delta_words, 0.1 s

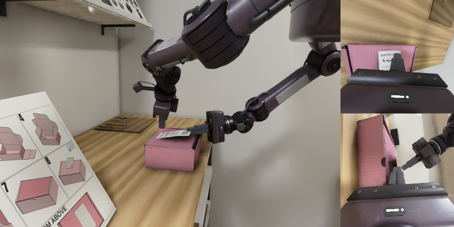R 76 244 885, -94 8 -34, -9 -100 2, 0. L -25 223 885, -7 87 49, 19 -47 86, 0. Base. Camera 1137, 0 20 98, 100 -2 0

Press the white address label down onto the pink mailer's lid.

R down 1 away 2 tipright 2 close 1 L right 1 down 20 away 1 tipaway 0 B500500500
